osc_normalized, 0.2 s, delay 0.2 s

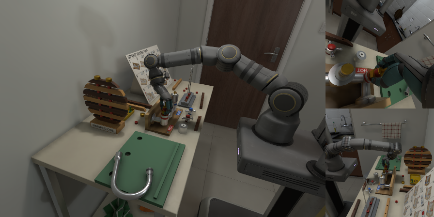R 505 34 100, 0 0 -100, -79 61 0, 22, tips 11 22 104, 21 57 105, 4 57 104. Base. Camera 303 693 493, 27 -83 -49, -94 -34 6

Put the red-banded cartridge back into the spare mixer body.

[-0.003, 0.002, -0.003, -0.004, -0.003, -0.651, 0.84, 0.007, 0.002, -0.004, 0.000, 0.000, 0.000, 0.006, 0.003, 0.008, 0.000, 0.000, 0.000]
